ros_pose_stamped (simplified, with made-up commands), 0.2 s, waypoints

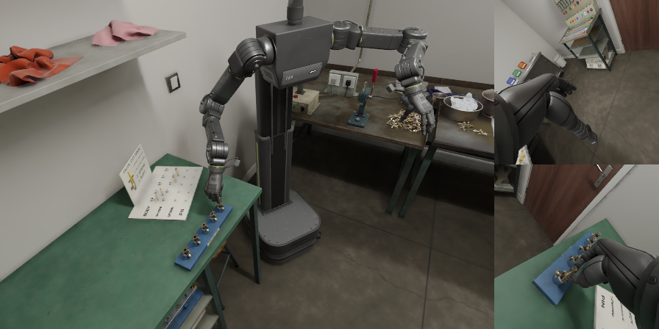R 304 -496 86, 0 0 -100, 76 -65 0, 0, tips 13 30 105, 14 46 106, 6 36 57, -8 35 51, -18 34 46. L 523 221 316, 0 0 -100, -100 0 0, 81, tips 13 10 103, 18 -89 104, 3 -90 105, -11 -90 102, -24 -88 86. Base. Camera 1047 -675 880, -71 30 -64, 44 90 -6
right_pose: {position: {x: 0.3038, y: -0.4956, z: 0.0857}, orientation: {x: -0.908, y: -0.419, z: 0.000, w: 0.002}}
right_gripper: {position: 0.0000}
right_thumb: {thumb_x: 0.0126, thumb_y: 0.0302, thumb_z: 0.1045}
right_index: {index_x: 0.0138, index_y: 0.0462, index_z: 0.1056}
right_middle: {middle_x: 0.0057, middle_y: 0.0365, middle_z: 0.0574}
right_ring: {ring_x: -0.0082, ring_y: 0.0347, ring_z: 0.0506}
right_little: {little_x: -0.0182, little_y: 0.0341, little_z: 0.0455}
left_pose: {position: {x: 0.5234, y: 0.2208, z: 0.3158}, orientation: {x: 0.707, y: -0.707, z: -0.001, w: 0.001}}
left_gripper: {position: 0.0806}
left_thumb: {thumb_x: 0.0126, thumb_y: 0.0103, thumb_z: 0.1033}
left_index: {index_x: 0.0177, index_y: -0.0890, index_z: 0.1043}
left_middle: {middle_x: 0.0033, middle_y: -0.0895, middle_z: 0.1053}
left_ring: {ring_x: -0.0105, ring_y: -0.0901, ring_z: 0.1021}
left_little: {little_x: -0.0237, little_y: -0.0879, little_z: 0.0857}
base: {forward: 0.0000, left: 0.0000, turn_left: 0.000}

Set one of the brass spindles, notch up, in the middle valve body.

right_pose: {position: {x: 0.3038, y: -0.4958, z: 0.0870}, orientation: {x: -0.908, y: -0.419, z: 0.000, w: 0.002}}
right_gripper: {position: 0.0003}
right_thumb: {thumb_x: 0.0134, thumb_y: 0.0364, thumb_z: 0.1023}
right_index: {index_x: 0.0146, index_y: 0.0401, index_z: 0.1035}
right_middle: {middle_x: 0.0057, middle_y: 0.0364, middle_z: 0.0575}
right_ring: {ring_x: -0.0082, ring_y: 0.0348, ring_z: 0.0505}
right_little: {little_x: -0.0180, little_y: 0.0336, little_z: 0.0460}
left_pose: {position: {x: 0.5237, y: 0.2208, z: 0.3157}, orientation: {x: 0.707, y: -0.707, z: 0.000, w: 0.001}}
base: {forward: 0.0000, left: 0.0001, turn_left: 0.000}
